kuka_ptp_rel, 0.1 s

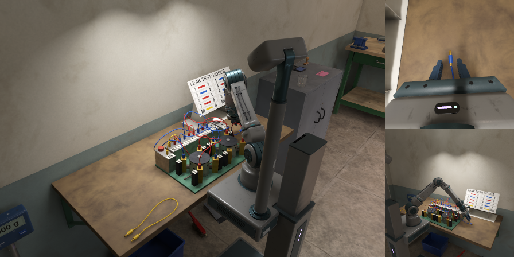R joints 22 48 -19 100 -51 14 -85, 508 -433 63, 11 -56 -82, -98 -19 0, 35. Torso joints 583. Base. Camera -557 998 1094, 62 -59 -52, -68 -73 1

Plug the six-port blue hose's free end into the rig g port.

PTP_REL {A1 1.01, A2 0.97, A3 0.90, A4 -0.99, A5 0.19, A6 0.31, A7 -0.64}
GRIP(28.4)
